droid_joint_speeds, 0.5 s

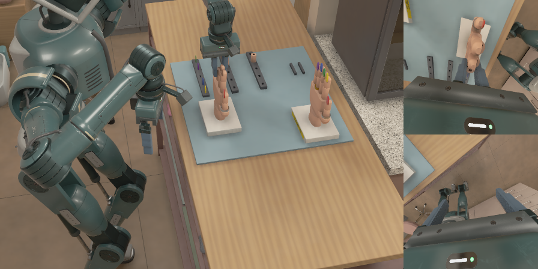R joints 129 64 -92 110 -61 114 -128, 352 -298 1219, 1 0 -100, 0 -100 0, 110. L joints 114 33 -107 99 109 -84 -8, 458 128 1074, 1 0 -100, -94 -35 -1, 18. Torso joints 423. Base. Camera 619 -1283 2215, -11 70 -70, 99 15 0

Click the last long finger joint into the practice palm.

[-0.01, -0.01, 0.00, -0.01, 0.00, 0.00, -0.01, 0.00, -0.07, 0.00, -0.02, 0.02, -0.06, 0.06, 0.01, 1.00, -0.001, 0.000, 0.000, 0.000]
